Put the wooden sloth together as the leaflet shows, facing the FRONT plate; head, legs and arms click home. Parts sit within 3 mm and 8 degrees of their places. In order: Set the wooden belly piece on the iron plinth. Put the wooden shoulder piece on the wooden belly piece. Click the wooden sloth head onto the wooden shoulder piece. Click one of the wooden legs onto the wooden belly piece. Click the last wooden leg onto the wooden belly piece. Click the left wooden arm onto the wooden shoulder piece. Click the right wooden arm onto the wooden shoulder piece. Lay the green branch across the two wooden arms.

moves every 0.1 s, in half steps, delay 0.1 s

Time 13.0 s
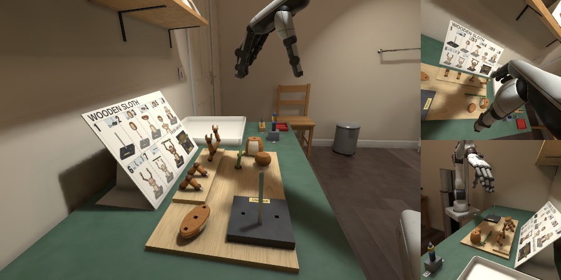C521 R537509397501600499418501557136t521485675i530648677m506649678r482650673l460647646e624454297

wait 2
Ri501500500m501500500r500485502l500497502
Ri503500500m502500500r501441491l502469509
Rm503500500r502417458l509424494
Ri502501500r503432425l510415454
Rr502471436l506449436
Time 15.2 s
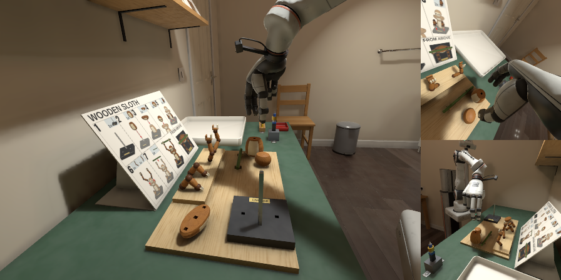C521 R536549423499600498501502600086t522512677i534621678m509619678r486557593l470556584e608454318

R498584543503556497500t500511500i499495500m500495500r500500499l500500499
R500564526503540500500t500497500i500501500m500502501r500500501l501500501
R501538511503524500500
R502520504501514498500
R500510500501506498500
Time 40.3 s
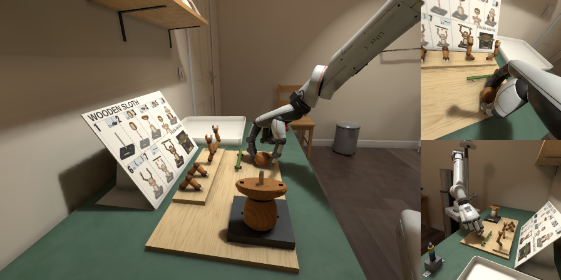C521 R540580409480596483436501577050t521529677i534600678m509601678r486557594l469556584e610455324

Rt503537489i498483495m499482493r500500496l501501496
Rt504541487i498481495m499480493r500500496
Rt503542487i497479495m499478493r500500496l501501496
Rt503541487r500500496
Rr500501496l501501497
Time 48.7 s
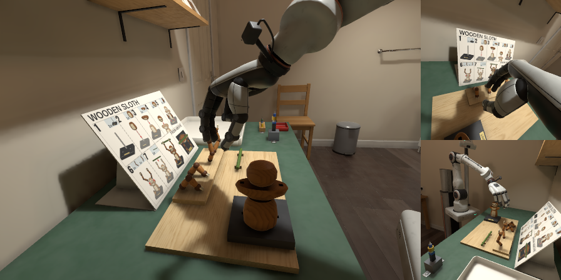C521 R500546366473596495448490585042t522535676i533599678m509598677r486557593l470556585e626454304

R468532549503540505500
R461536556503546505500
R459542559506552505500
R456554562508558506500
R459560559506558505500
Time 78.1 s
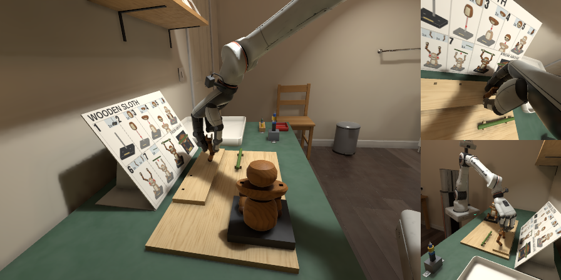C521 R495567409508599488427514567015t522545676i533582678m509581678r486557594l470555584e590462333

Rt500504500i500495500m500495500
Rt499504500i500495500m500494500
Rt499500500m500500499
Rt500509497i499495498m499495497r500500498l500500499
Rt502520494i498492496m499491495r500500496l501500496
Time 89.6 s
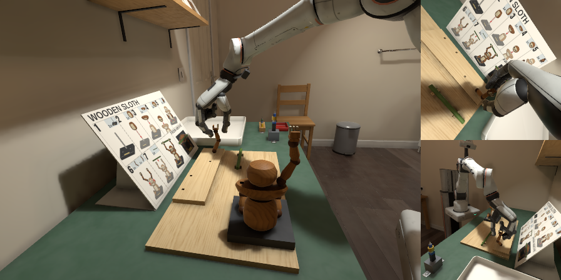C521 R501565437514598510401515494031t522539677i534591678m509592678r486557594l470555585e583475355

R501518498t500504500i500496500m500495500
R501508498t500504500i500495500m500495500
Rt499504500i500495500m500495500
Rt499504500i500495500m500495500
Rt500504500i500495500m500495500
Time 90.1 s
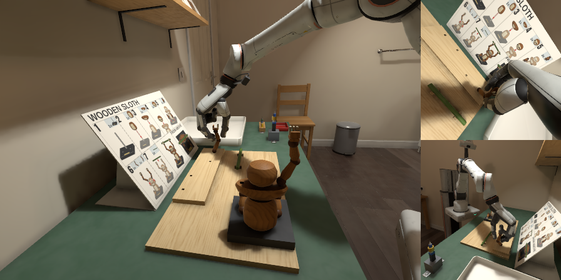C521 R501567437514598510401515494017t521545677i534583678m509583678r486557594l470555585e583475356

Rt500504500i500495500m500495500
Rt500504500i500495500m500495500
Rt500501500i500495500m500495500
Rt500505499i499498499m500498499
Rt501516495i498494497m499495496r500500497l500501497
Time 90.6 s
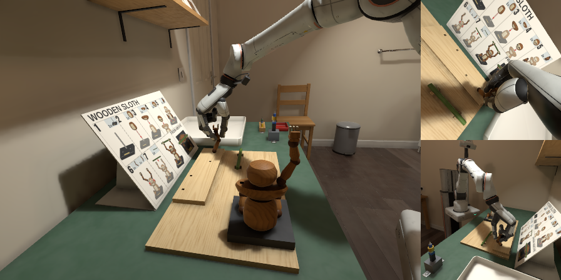C521 R501567437514598510401515494009t521548677i534578678m509578678r486557594l470555585e583475356

Rt503526491i497490495m499491494r500500496l501500496
Rt503527490i497487495m499488494r500500496l501501496
Rr500500496l501501496
Ri497486495r500500496
Rr500501496l501501497
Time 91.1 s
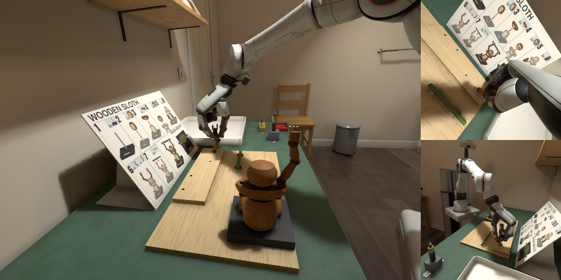C521 R501567437514598511401515494005t521551676i534578678m508576677r486557588l470557579e583475356

Rr500501496l500501497
hold
Rm500492496r500501496l500501497
hold
Rr499501497l500501497
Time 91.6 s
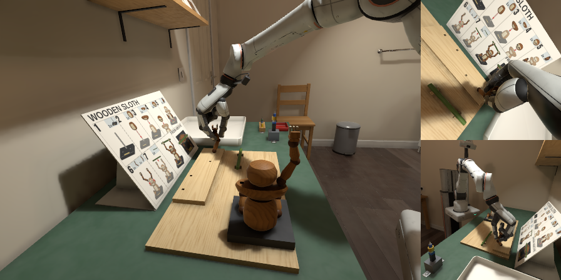C521 R501567437514598511401515494004t522552676i534578678m509575676r486559582l470559574e583475356

hold
R501498498i496487495m499491496r499502498
R501496498
R501492498
R501490498
R501488498
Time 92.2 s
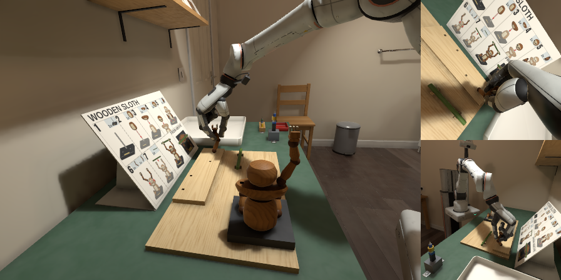C521 R501567437514598510401515494004t522552676i534579678m508575676r485560580l469559572e583475355

R501488498
R501488498
R501488498
R501488498
hold
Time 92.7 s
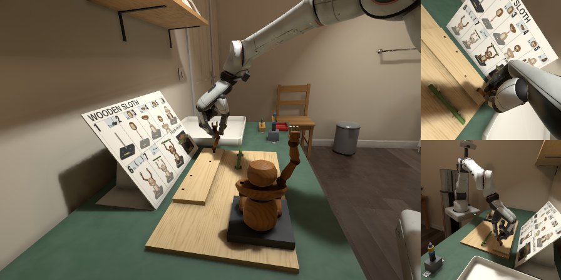C521 R501564437514598511401515494004t522552676i534579678m508575676r485560580l469559572e584475355

R501496498
hold
hold
R503480487500494500500
R504458473500486500500
R505446447500472500500
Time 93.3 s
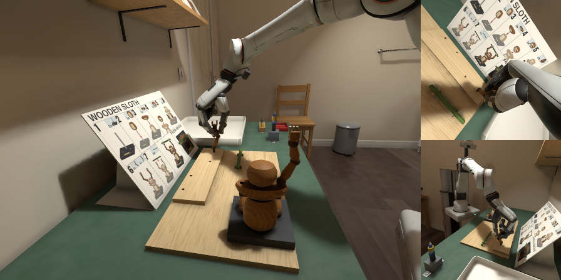C521 R501561436514598511401515491004t522552676i534579678m508575676r485560580l469559572e585473353

R505450421498460499500
R508452403498452499500
R508454393498448499500
R508456390497448497500
R509460388497448497500
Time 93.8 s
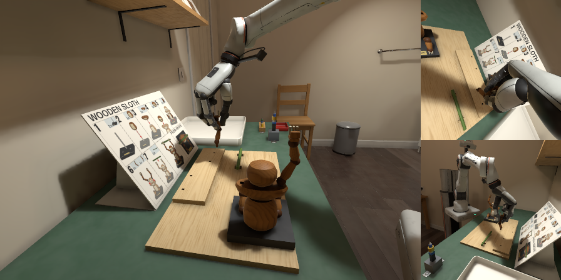C521 R503548413507598517413515452004t522552676i534579678m508575676r485560580l469559572e590465341

R509460385496448499500
R509460385494446498500
R509460388495446496500
R510462387495446496500
R512462385497446497500
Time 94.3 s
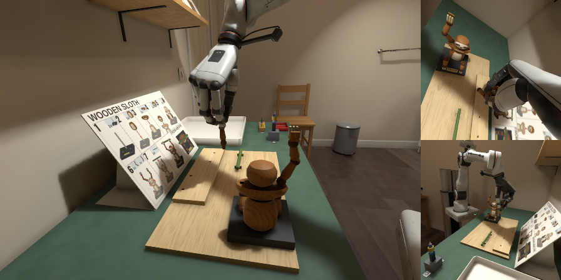C521 R505537383499598519447515416004t522552676i534579678m508575676r485560580l469559572e594459329

R510468387497448497500
R509476385495448496500
R508486387497448495500
R507496397498454496500
R507506410495464496500
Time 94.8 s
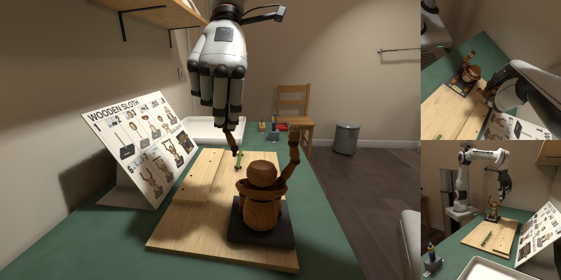C521 R507531352491598517493516402004t522552676i534579678m508575676r485560580l469559572e598456320

R505514437494480498500
R504520467
R503514484
R502506491
R503502497
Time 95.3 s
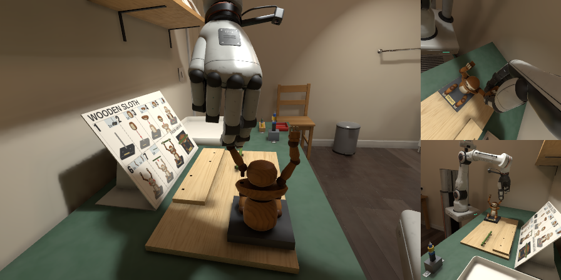C521 R507534340490599514506514401004t522552676i534579678m508575676r485560580l469559572e598456318

hold
hold
hold
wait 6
R503500503
hold
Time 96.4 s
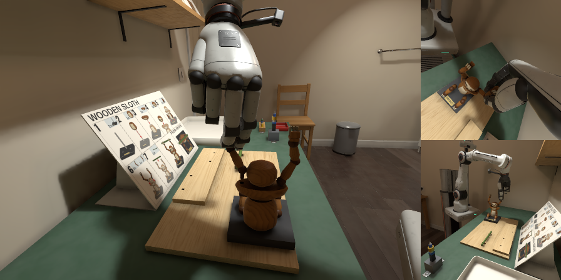C521 R507535340490599513506514401004t522552676i533579678m508575676r485560580l469559572e598456318

hold
hold
R502506501501498498500
R500512503503498497500
R499514502
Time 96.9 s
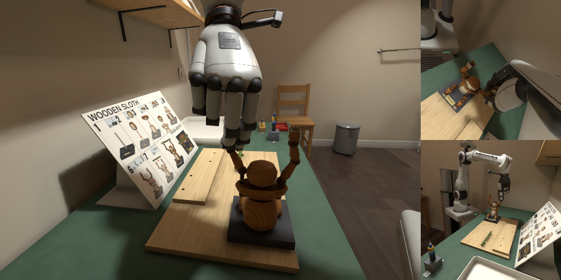C521 R507536340491599514507515401004t522552676i534579678m508574676r485560580l469559572e597456318

R501510498500500497500
R503508500
R503510500
hold
hold
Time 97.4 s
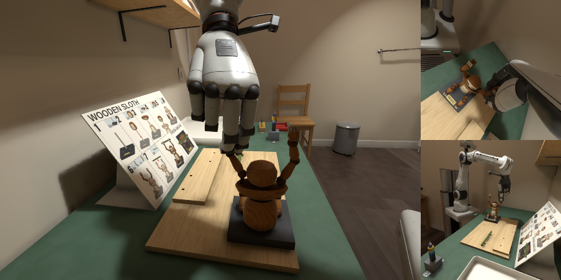C521 R507538340492599514507515401004t522551676i533579678m508574676r485560580l469559572e596456318

R506500499
R506492499
R503492497
R500496497500498500500
R501502498
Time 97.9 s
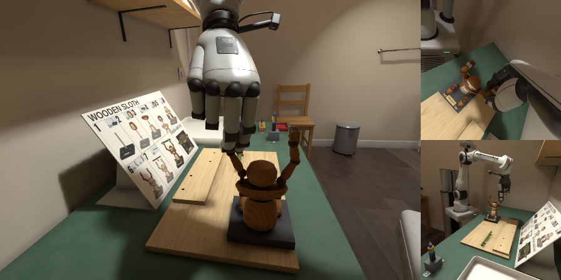C521 R507537340492599514508514401004t522552676i534579678m508574676r485560580l469559572e597457318

R503506500
R503508500
R503508500
hold
hold
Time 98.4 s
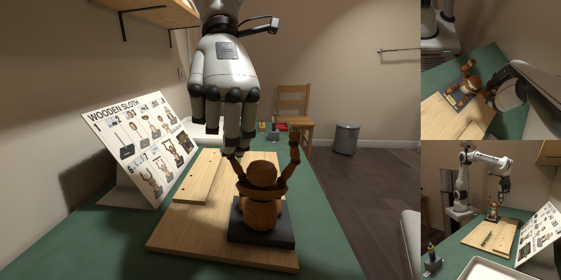C521 R507539340492599514508514401004t522552676i534579678m508574676r485560580l469559572e596457318

hold
R502502501
R502508501499502502500
R502512501
R504514501
R504520501
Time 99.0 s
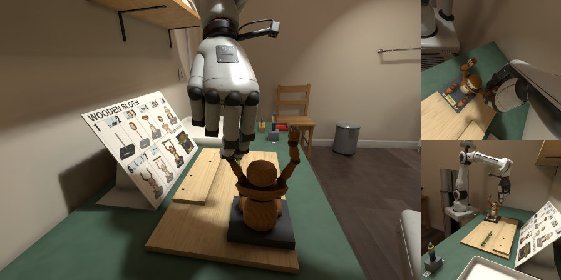C521 R507540340491599513507514401003t522552676i533579678m508574676r485560580l469559572e596456318

R504524501
hold
R506520499
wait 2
R506510499t501513496i499494498m500496498
R506500499t500501500i500500501m500499500
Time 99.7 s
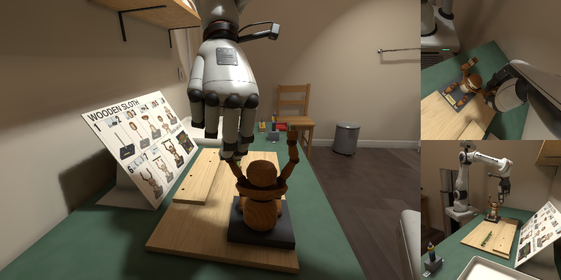C521 R507541340491599514507514401004t521551676i533578678m507574676r485560580l469559572e596457318

R506500499t500499500i500501500m500501500
Rt500499500i499501500m500502500
Rt500499499i499502499m500503500
Rt500498499i500502499m500504500
Rt500492500i500511500m500514502r500500504l501498504
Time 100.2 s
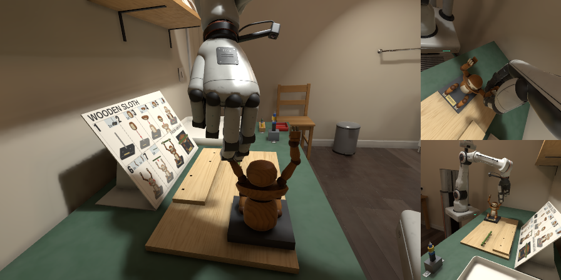C521 R507541340492599513507514401011t521547676i533581678m507577675r485560580l469559572e596457318

Rt500489501i500512500m501518502r500498505l500498504
Rt500494501i500508500m501513502r501496506l501498508
Rt500500501m501504501r500498507l501498506
R503488500t500501500i501502500m501502500r500499506l500500504
R503466500r500501505l500500502
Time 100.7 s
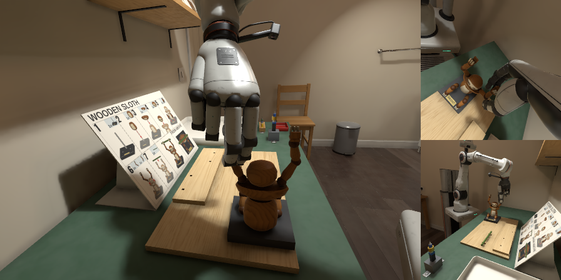C521 R507540340492599513507514401032t521540677i533593678m509593678r486557590l469556581e597457318

R503440505t500499500i500502500r500500503l501500503
R507418516r500500503l501500502
R514420537500510500500l501500502
R520454576497538500500l500499501
R523494607494562501500m500498500
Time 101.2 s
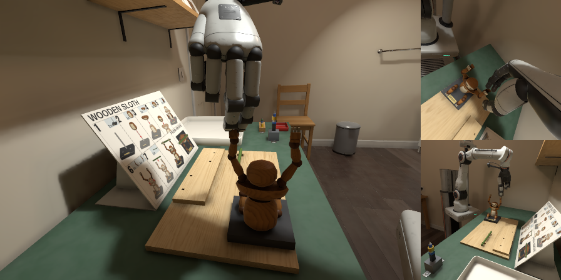C521 R509523348492599514495513401035t521539677i534595678m509595678r486557594l470556584e599456319

R523530617493570502500
R516554612495572503500
R514566605495572503500
R517570602496572505500
R518572601498572506500
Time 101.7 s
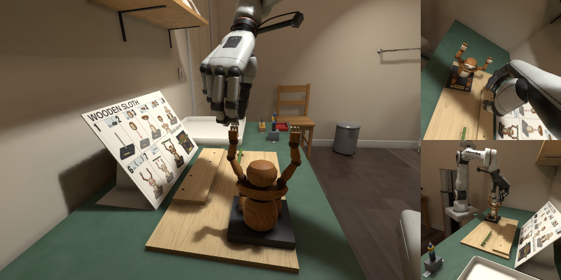C521 R514537378500600508434506425035t521538677i534595678m509594678r486557594l469555585e601457325

R521574600498574506500
R522574599498572506500
R521574597499572504500
R521576597499572504500
R519574591499570504500
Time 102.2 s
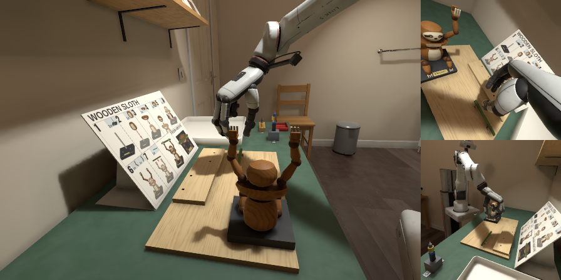C521 R518557404502600502401502484035t521538677i533595678m509594678r486557594l469555585e602458332

R518570579499564504500
R516564562502550504500
R511550537503528503500
R506536518504512501500
R502520507
